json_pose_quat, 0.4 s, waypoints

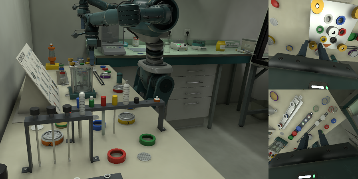R 359 -418 330, 0 0 -100, -53 -85 0, 34. L 391 146 198, 0 0 -100, -12 -99 0, 34. Base. Camera 569 1323 449, -32 -89 -32, -95 32 5
{"right": {"position": [0.359, -0.418, 0.330], "rotation": [0.001, -0.961, 0.278, 0.001], "gripper": 0.034}, "left": {"position": [0.391, 0.146, 0.198], "rotation": [0.000, 0.998, -0.062, 0.001], "gripper": 0.034}, "base": [0.000, 0.000, 0.000]}

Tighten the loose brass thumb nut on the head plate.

{"right": {"position": [0.359, -0.417, 0.330], "rotation": [0.001, -0.961, 0.277, 0.002]}, "left": {"rotation": [0.003, 0.932, 0.362, 0.001]}}
